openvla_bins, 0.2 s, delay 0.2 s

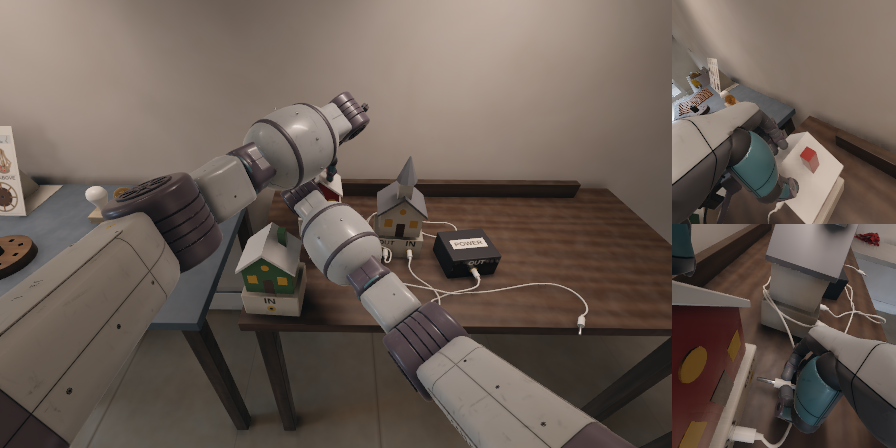R -10 59 983, -20 52 83, 96 26 7, 0, tips 23 43 134, 28 69 136, 9 56 78. L -51 -149 938, 9 62 78, 89 30 -35, 51, tips 21 -22 153, 29 -94 154, 6 -94 154. Base. Camera 702, 0 -76 -64

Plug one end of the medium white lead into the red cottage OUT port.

128 126 131 128 128 128 0 128 128 128 128 128 128 128 128 128 128 128 128 128 128 128 110 128 128 128 128 128 128 128 128 128 128 128 128
